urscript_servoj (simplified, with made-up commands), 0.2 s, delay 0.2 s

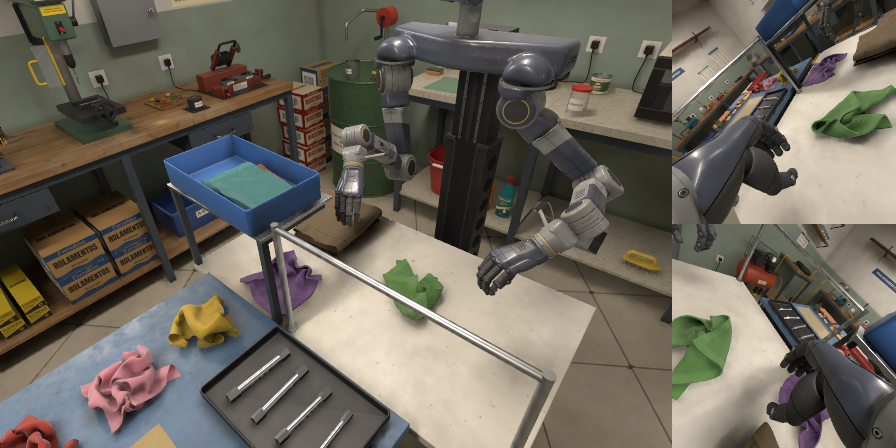R joints -55 16 45 116 10 -85 -27, 453 -42 184, 15 10 -98, 80 57 18, 56, tips 15 11 124, 21 82 125, 4 82 125, -13 83 122, -28 85 109. L joints 101 51 -81 96 91 -69 -54, 422 368 168, 18 -15 -97, -76 61 -23, 27, tips 15 -25 124, 21 -68 125, 4 -68 125, -12 -69 122, -28 -71 110. Torso joints 627. Base. Camera 1137 610 845, -55 -59 -58, -71 70 -5
right: servoj([-0.9531, 0.2802, 0.7857, 2.0190, 0.1680, -1.4779, -0.4627])
right: rq_move(106)
right: set_thumb([0.015, 0.011, 0.124])
right: set_index([0.021, 0.082, 0.125])
right: set_middle([0.004, 0.082, 0.125])
right: set_ring([-0.013, 0.083, 0.122])
right: set_little([-0.028, 0.085, 0.109])
left: servoj([1.7630, 0.8849, -1.4134, 1.6781, 1.5867, -1.1997, -0.9504])
left: rq_move(182)
left: set_thumb([0.015, -0.025, 0.124])
left: set_index([0.021, -0.068, 0.125])
left: set_middle([0.004, -0.068, 0.125])
left: set_ring([-0.012, -0.069, 0.122])
left: set_little([-0.028, -0.071, 0.110])
set_torso([0.627])
set_base([0.000, 0.000, 0.0000])

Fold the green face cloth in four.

right: servoj([-0.9535, 0.2801, 0.7853, 2.0186, 0.1675, -1.4767, -0.4624])
right: rq_move(107)
left: servoj([1.8440, 0.7511, -1.5434, 1.7901, 1.4921, -1.1042, -0.9302])
left: rq_move(226)
left: set_thumb([0.016, -0.040, 0.120])
left: set_index([0.021, -0.059, 0.123])
left: set_middle([0.004, -0.062, 0.124])
left: set_ring([-0.012, -0.067, 0.122])
left: set_little([-0.028, -0.067, 0.110])
set_base([0.000, 0.000, 0.0002])
